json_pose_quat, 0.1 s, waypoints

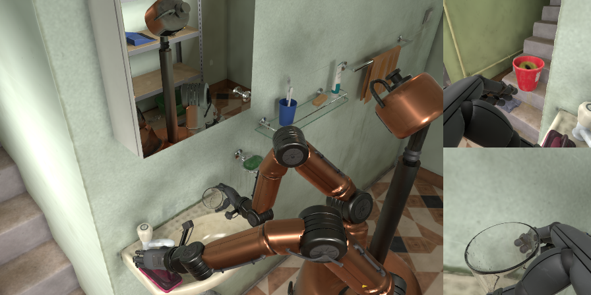R 476 -294 995, 69 -29 -66, 17 -83 54, 68, tips 12 -1 104, 17 80 105, 3 80 105, -11 77 102. L 628 60 1119, 18 -72 -67, -97 -24 -1, 81, tips 12 10 103, 17 -88 105, 3 -89 105, -11 -90 102. Camera 406 767 1980, 4 -82 -57, -100 -4 0
{"right": {"position": [0.476, -0.294, 0.995], "rotation": [0.232, 0.893, 0.181, 0.340], "gripper": 0.068, "thumb": [0.012, -0.001, 0.104], "index": [0.017, 0.080, 0.105], "middle": [0.003, 0.080, 0.105], "ring": [-0.011, 0.077, 0.102]}, "left": {"position": [0.628, 0.060, 1.119], "rotation": [0.249, 0.717, -0.566, 0.322], "gripper": 0.081, "thumb": [0.012, 0.010, 0.103], "index": [0.017, -0.088, 0.105], "middle": [0.003, -0.089, 0.105], "ring": [-0.011, -0.090, 0.102]}}

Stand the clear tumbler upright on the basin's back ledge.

{"right": {"position": [0.471, -0.307, 0.996], "rotation": [0.194, 0.896, 0.083, 0.390], "gripper": 0.054, "thumb": [0.014, 0.045, 0.095], "index": [0.017, 0.055, 0.105], "middle": [0.004, 0.066, 0.104], "ring": [-0.010, 0.072, 0.102]}, "left": {"position": [0.627, 0.059, 1.120], "thumb": [0.012, 0.011, 0.103], "index": [0.017, -0.088, 0.104]}}
